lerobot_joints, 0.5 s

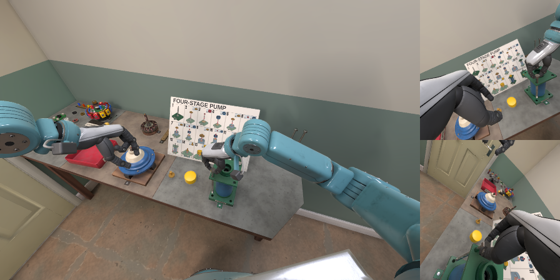R joints 41 35 -50 120 44 -76 16, 416 -88 222, 0 -1 -100, 70 72 -1, 4, tips 16 34 124, 16 60 125, 7 45 63. L joints 68 59 -62 125 73 -62 45, 418 141 341, -14 -31 -94, -91 42 0, 15, tips 15 -26 125, 15 -68 126, 7 -44 74. Torso joints 426. Base. Camera 113 -16 685, 68 -14 -72, -20 -98 0
{"right_j1.pos": 40.7, "right_j2.pos": 35.5, "right_j3.pos": -49.9, "right_j4.pos": 120.0, "right_j5.pos": 44.4, "right_j6.pos": -75.9, "right_j7.pos": 16.3, "right_grip.pos": 4, "right_thumb_x.pos": 15.9, "right_thumb_y.pos": 33.6, "right_thumb_z.pos": 124.0, "right_index_x.pos": 15.9, "right_index_y.pos": 59.8, "right_index_z.pos": 125.3, "right_middle_x.pos": 6.6, "right_middle_y.pos": 45.3, "right_middle_z.pos": 62.7, "left_j1.pos": 67.9, "left_j2.pos": 59.1, "left_j3.pos": -62.1, "left_j4.pos": 125.0, "left_j5.pos": 73.4, "left_j6.pos": -61.7, "left_j7.pos": 45.3, "left_grip.pos": 16, "left_thumb_x.pos": 15.2, "left_thumb_y.pos": -25.7, "left_thumb_z.pos": 124.6, "left_index_x.pos": 15.0, "left_index_y.pos": -68.2, "left_index_z.pos": 125.5, "left_middle_x.pos": 6.5, "left_middle_y.pos": -43.9, "left_middle_z.pos": 74.4, "t1.pos": 426.4, "forward.pos": 0.0, "left.pos": 0.0, "turn_left.pos": 0.0}

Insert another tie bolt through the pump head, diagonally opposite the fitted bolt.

{"right_j1.pos": 37.8, "right_j2.pos": 35.6, "right_j3.pos": -51.1, "right_j4.pos": 117.8, "right_j5.pos": 41.8, "right_j6.pos": -71.9, "right_j7.pos": 15.0, "right_grip.pos": 0, "right_thumb_x.pos": 17.3, "right_thumb_y.pos": 45.2, "right_thumb_z.pos": 120.3, "right_index_x.pos": 17.7, "right_index_y.pos": 48.4, "right_index_z.pos": 121.3, "right_middle_x.pos": 6.6, "right_middle_y.pos": 45.4, "right_middle_z.pos": 62.7, "left_j1.pos": 67.9, "left_j2.pos": 59.1, "left_j3.pos": -62.1, "left_j4.pos": 125.1, "left_j5.pos": 73.4, "left_j6.pos": -61.7, "left_j7.pos": 45.3, "left_grip.pos": 16, "left_thumb_x.pos": 15.3, "left_thumb_y.pos": -25.8, "left_thumb_z.pos": 124.5, "left_index_x.pos": 15.0, "left_index_y.pos": -68.4, "left_index_z.pos": 125.3, "left_middle_x.pos": 6.5, "left_middle_y.pos": -44.1, "left_middle_z.pos": 74.0, "t1.pos": 426.4, "forward.pos": 0.0, "left.pos": 0.0, "turn_left.pos": 0.0}
